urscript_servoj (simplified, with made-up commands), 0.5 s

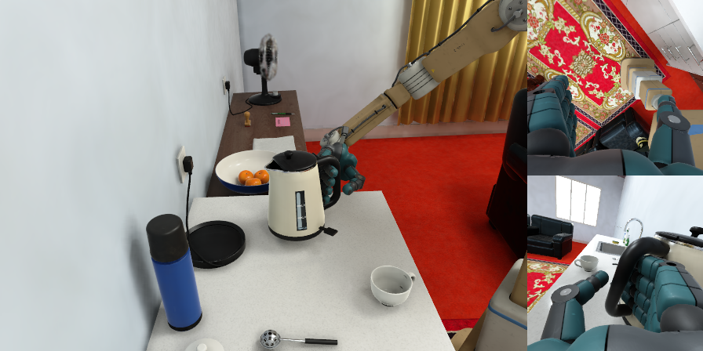R joints -19 48 57 -17 79 130, 340 -510 137, 78 63 2, 61 -76 21, 24, tips 0 -26 180, 43 24 184, 14 24 184, -14 24 184, -43 23 184. L joints 24 123 133 130 -87 132, 282 336 503, 0 0 -100, 0 -100 0, 156, tips 0 97 180, 43 -93 183, 14 -93 183, -14 -93 183, -43 -93 183. Torso joints 734. Camera 1095 23 701, -58 -64 -50, -72 69 -6
right: servoj([-0.3265, 0.8341, 0.9941, -0.2984, 1.3814, 2.2639])
right: rq_move(216)
right: set_thumb([0.000, -0.026, 0.180])
right: set_index([0.043, 0.024, 0.184])
right: set_middle([0.014, 0.024, 0.184])
right: set_ring([-0.014, 0.024, 0.184])
right: set_little([-0.043, 0.023, 0.184])
left: servoj([0.4208, 2.1390, 2.3132, 2.2721, -1.5097, 2.2971])
left: rq_move(0)
left: set_thumb([0.000, 0.097, 0.180])
left: set_index([0.043, -0.093, 0.183])
left: set_middle([0.014, -0.093, 0.183])
left: set_ring([-0.014, -0.093, 0.183])
left: set_little([-0.043, -0.093, 0.183])
set_torso([0.734])

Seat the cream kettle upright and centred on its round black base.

right: servoj([-0.2787, 0.8508, 1.1045, -0.2043, 1.0756, 2.2345])
right: rq_move(213)
right: set_thumb([0.000, -0.027, 0.181])
right: set_index([0.043, 0.027, 0.185])
right: set_middle([0.014, 0.023, 0.184])
right: set_ring([-0.014, 0.023, 0.184])
right: set_little([-0.043, 0.026, 0.184])
left: servoj([0.4297, 2.1210, 2.3150, 2.2640, -1.5235, 2.3088])
